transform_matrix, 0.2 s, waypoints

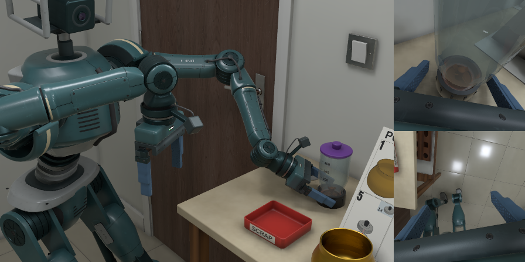R 443 -234 273, 0 0 -100, 0 -100 0, 110. L 683 245 31, 85 22 -47, 25 -97 0, 106. Base. Camera 903 -986 781, -41 81 -43, 89 45 -1
right matrix: 1.000 0.000 0.000 0.443 0.000 -1.000 0.000 -0.234 0.000 0.000 -1.000 0.273; gripper: 0.110
left matrix: 0.456 0.250 0.854 0.683 0.120 -0.968 0.219 0.245 0.882 0.002 -0.472 0.031; gripper: 0.106
base: 0.000 0.000 0.000

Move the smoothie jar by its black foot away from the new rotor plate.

left matrix: 0.454 0.249 0.855 0.687 0.122 -0.969 0.217 0.245 0.882 0.006 -0.470 0.031
base: 0.000 -0.001 0.001
